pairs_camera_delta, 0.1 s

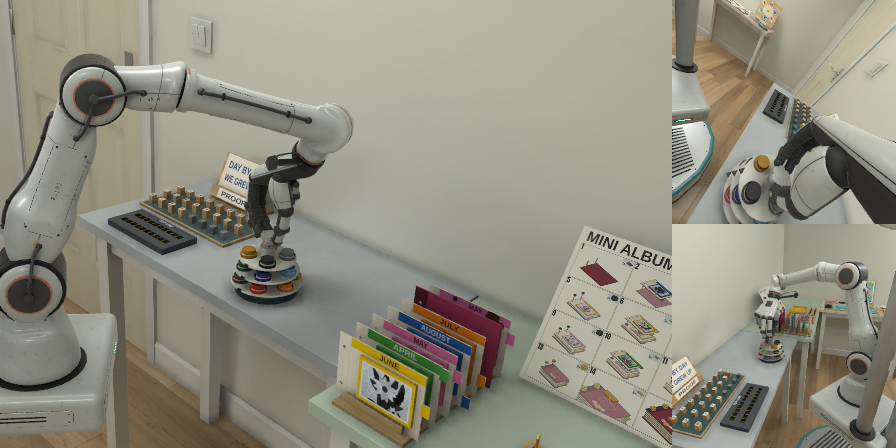R -136 16 1573, -8 91 40, -64 -36 68, 27, tips 22 40 176, 34 89 178, 9 89 178, -15 61 80, -31 59 72. Base. Camera 1595, 8 -91 -40

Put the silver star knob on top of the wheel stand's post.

position x=-1 y=+3 z=+1 grip=-15 thumb thumb_x=+1 thumb_y=+9 thumb_z=-2 index index_x=-1 index_y=-4 index_z=-1 middle middle_x=+0 middle_y=-6 middle_z=-3 ring ring_x=+0 ring_y=+0 ring_z=+0 little little_x=+1 little_y=+0 little_z=+0 | base forward=+0 left=+0 turn_left=+0.0
